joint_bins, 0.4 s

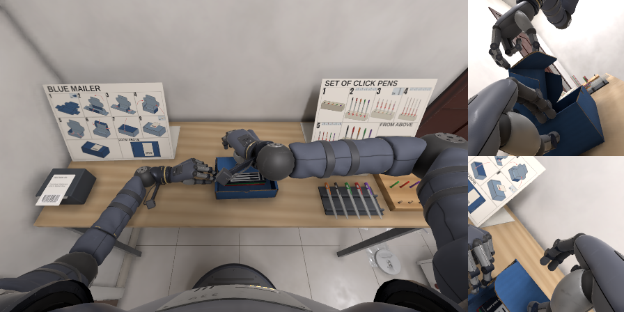R joints 69 34 -92 127 16 -72 77, 465 1 199, 25 13 -96, 86 42 28, 52, tips 15 13 125, 23 80 125, 7 80 126, -10 40 66, -21 39 59. L joints 13 24 -22 72 122 -73 -104, 455 82 61, 8 -80 -60, -5 60 -80, 18, tips 15 -31 124, 24 -63 126, 6 -66 126, -10 -40 66, -21 -39 59. Torso joints 770. Base. Head 0 54. Camera 120 0 672, 58 0 -81, 0 -100 0

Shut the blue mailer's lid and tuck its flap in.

88 136 109 131 38 136 154 139 128 128 128 128 128 128 128 128 128 128 128 128 128 128 128 128 128 128 128 128 128 128 7 128 128 128 128 128 128 128 130 127 128 128 128 128 128 128 127 128 128 128 128 128
